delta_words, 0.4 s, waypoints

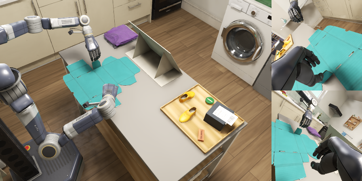R -154 953 788, -2 89 46, -1 -46 89, 14, tips 15 32 125, 21 62 126, 4 62 126, -12 62 122, -28 64 109. L -295 1003 1147, 3 100 -7, -39 7 92, 26, tips 15 -26 124, 21 -67 125, 4 -67 125, -12 -68 121, -28 -69 109. Base. Camera 1111, 0 76 65, 100 0 0

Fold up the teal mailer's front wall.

R left 69 down 57 away 134 tipaway 11 ccw 19 tipleft 3 open 1t500500500i500500500m500500500r500501500l500501500 L left 31 up 1 near 16 tipnear 2 ccw 20 tipright 1 close 1t500501500m500500500r500501500l500500500 B500500500
